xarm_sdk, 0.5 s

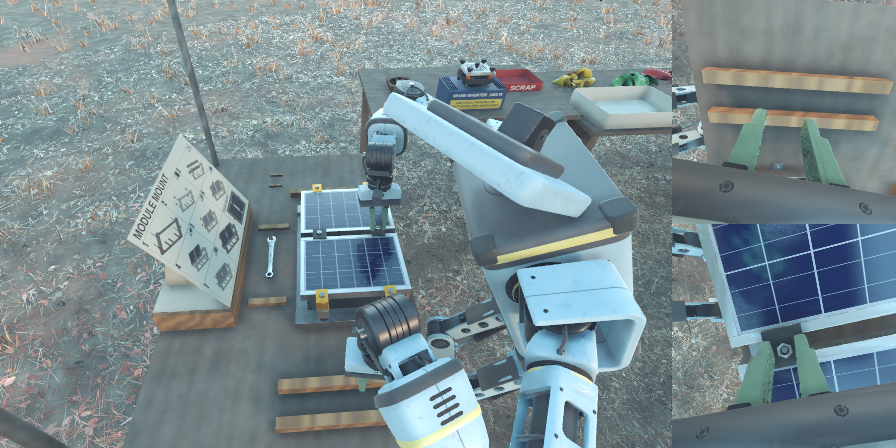R 362 -148 933, -5 25 -97, 99 17 0, 21. L 365 331 989, 1 0 -100, 100 1 1, 34. Base. Camera 405 607 1643, 8 -72 -69, -99 -10 0
right.set_servo_cartesian([362.4, -148.3, 933.1, -179.8, -14.5, 99.4])
right.set_gripper_position(162)
left.set_servo_cartesian([364.6, 330.7, 988.7, 179.3, 0.2, 90.3])
left.set_gripper_position(262)
base.move(0.0, 0.0, 0.0)

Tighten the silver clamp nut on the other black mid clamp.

right.set_servo_cartesian([362.0, -148.7, 930.4, -179.9, -0.4, 99.4])
left.set_servo_cartesian([364.7, 331.1, 988.5, 179.3, 0.1, 90.4])
base.move(0.1, -0.1, 0.0)
